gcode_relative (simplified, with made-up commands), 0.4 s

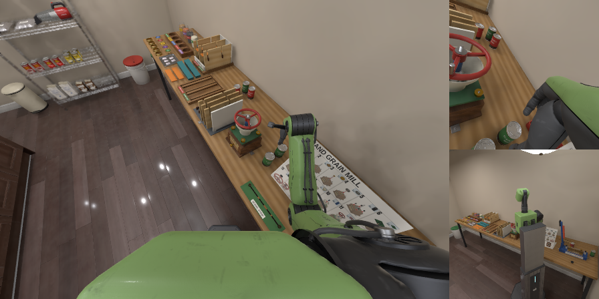R 526 -255 261, 0 0 -100, 92 -39 -1, 32, tips 15 14 124, 15 79 125, 6 44 75, -10 40 67. Base. Head 0 58. Camera 122 0 803, 53 0 -85, 0 -100 0

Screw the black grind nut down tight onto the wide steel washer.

G91 G1 X-1.0 Y-1.1 Z0.2 A0.0 B0.0 C0.0 S32.0
M100 (base) -71.5 6.9 -11.5
